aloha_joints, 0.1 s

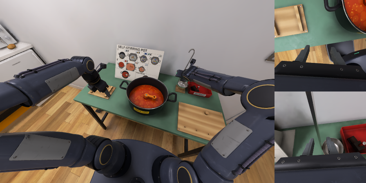R joints -5 33 4 89 -70 25 63, 674 -192 135, 74 -3 -67, -9 -99 -5, 36. L joints -1 -9 -5 112 -18 67 -20, 350 299 171, 16 -6 -98, -34 -94 0, 62. Torso joints 433. Base. Camera 48 18 610, 62 15 -77, 23 -97 0
[-0.018, -0.152, -0.093, 1.951, -0.309, 1.168, -0.352, 0.56, -0.092, 0.578, 0.067, 1.547, -1.221, 0.428, 1.094, 0.33, 0.433, 0.000, 0.000, 0.000]

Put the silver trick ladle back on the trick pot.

[-0.018, -0.152, -0.093, 1.952, -0.309, 1.168, -0.353, 0.56, -0.091, 0.586, 0.064, 1.541, -1.224, 0.424, 1.097, 0.33, 0.433, 0.000, 0.000, 0.001]
